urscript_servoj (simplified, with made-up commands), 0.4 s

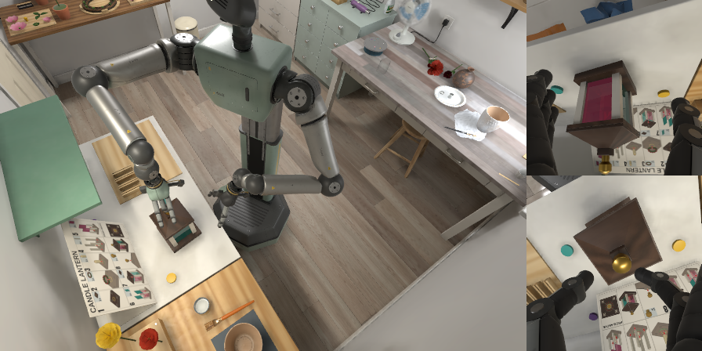R joints 101 25 -112 101 -71 7 123, 512 -108 1089, -1 1 -100, 74 67 0, 46, tips 0 -33 145, 23 98 133, 0 31 146, -23 102 129. L joints 23 41 -57 124 -54 -53 -15, 404 47 969, 35 -37 -86, 76 65 4, 126, tips 0 76 145, 23 -74 147, 0 -74 147, -23 -74 147. Torso joints 924. Base. Camera 819 434 2105, -49 -21 -84, -44 90 3
right: servoj([1.7613, 0.4311, -1.9591, 1.7627, -1.2313, 0.1198, 2.1549])
right: rq_move(163)
right: set_thumb([0.000, -0.033, 0.145])
right: set_index([0.023, 0.098, 0.133])
right: set_middle([0.000, 0.031, 0.146])
right: set_ring([-0.023, 0.102, 0.129])
left: servoj([0.4087, 0.7129, -0.9987, 2.1576, -0.9458, -0.9180, -0.2568])
left: rq_move(0)
left: set_thumb([0.000, 0.076, 0.145])
left: set_index([0.023, -0.074, 0.147])
left: set_middle([0.000, -0.074, 0.147])
left: set_ring([-0.023, -0.074, 0.147])
set_torso([0.924])
set_base([0.000, 0.000, 0.0000])

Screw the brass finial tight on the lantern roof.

right: servoj([1.8452, 0.5469, -1.9555, 2.0593, -1.2472, 0.1038, 2.3206])
right: rq_move(162)
right: set_index([0.023, 0.104, 0.127])
right: set_ring([-0.023, 0.102, 0.130])
left: servoj([0.4089, 0.7126, -0.9985, 2.1548, -0.9447, -0.9164, -0.2586])
set_base([0.000, 0.000, 0.0001])
